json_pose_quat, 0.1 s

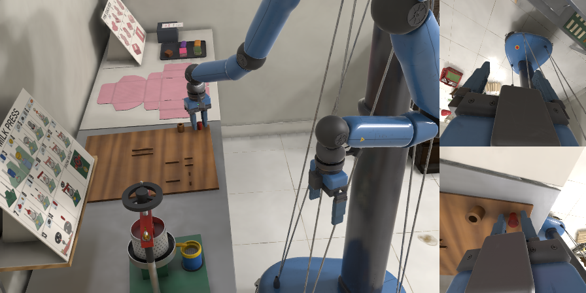R 259 -621 31, 0 0 -100, -100 -4 0, 34. L 220 215 245, 0 0 -100, 0 -100 0, 94. Base. Camera 801 1038 1115, -29 -77 -57, -92 38 -5
{"right": {"position": [0.259, -0.621, 0.031], "rotation": [0.001, 0.720, -0.694, 0.000], "gripper": 0.034}, "left": {"position": [0.220, 0.215, 0.245], "rotation": [0.000, 1.000, 0.000, 0.000], "gripper": 0.094}, "base": [0.000, 0.000, 0.000]}

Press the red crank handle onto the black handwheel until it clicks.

{"right": {"position": [0.259, -0.621, 0.032], "gripper": 0.000}}
